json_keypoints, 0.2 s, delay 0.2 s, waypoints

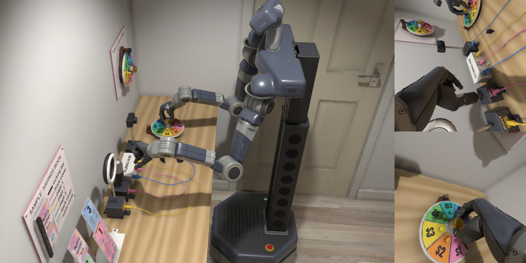R 515 -126 874, 0 0 -100, 81 -58 0, 24, tips 15 28 124, 24 67 125, 6 67 125, -10 42 56, -22 42 51. L 580 346 993, 62 17 -77, -26 97 0, 8, tips 15 -30 124, 15 -63 126, 7 -44 74, -10 -40 66, -22 -40 59. Base. Camera 242 1578 2148, 5 -79 -62, -100 -7 1
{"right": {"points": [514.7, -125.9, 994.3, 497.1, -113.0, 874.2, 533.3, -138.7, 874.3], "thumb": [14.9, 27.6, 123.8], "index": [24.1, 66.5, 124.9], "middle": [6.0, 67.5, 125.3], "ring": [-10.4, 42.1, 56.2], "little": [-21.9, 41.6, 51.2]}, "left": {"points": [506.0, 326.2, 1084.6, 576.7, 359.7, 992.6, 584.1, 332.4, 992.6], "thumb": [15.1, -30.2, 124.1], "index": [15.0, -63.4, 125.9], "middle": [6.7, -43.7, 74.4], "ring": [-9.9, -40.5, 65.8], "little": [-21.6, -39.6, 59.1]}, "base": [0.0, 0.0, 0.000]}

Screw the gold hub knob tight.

{"right": {"points": [514.7, -124.9, 993.9, 510.9, -111.3, 873.8, 520.2, -139.6, 874.0], "thumb": [17.0, 43.0, 119.7], "index": [22.8, 59.0, 122.8], "middle": [5.8, 57.6, 122.2], "ring": [-10.2, 42.0, 56.2], "little": [-21.2, 40.8, 51.8]}, "left": {"points": [505.1, 325.4, 1083.9, 576.3, 358.8, 992.2, 583.5, 332.4, 992.3], "thumb": [14.6, -30.8, 124.1], "index": [14.8, -63.2, 125.9], "middle": [6.6, -43.7, 74.5], "ring": [-9.9, -40.5, 65.9], "little": [-21.3, -39.5, 58.4]}, "base": [0.2, -0.4, 0.000]}
